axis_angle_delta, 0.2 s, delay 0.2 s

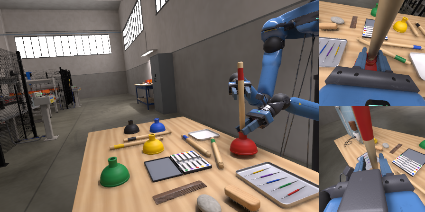R 591 96 251, 54 80 -25, 83 -56 0, 42. L 605 109 105, 90 -3 -44, -5 -100 -4, 31. Base. Camera 1138 746 367, -27 -95 -16, -95 28 -9

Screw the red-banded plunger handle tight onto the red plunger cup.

right position: -3.2 -7.3 5.9; rotation: 0.50 -0.50 0.71 20.7
left position: 0.7 0.0 2.1; rotation: 0.87 -0.50 -0.02 22.6; gripper: 0.0
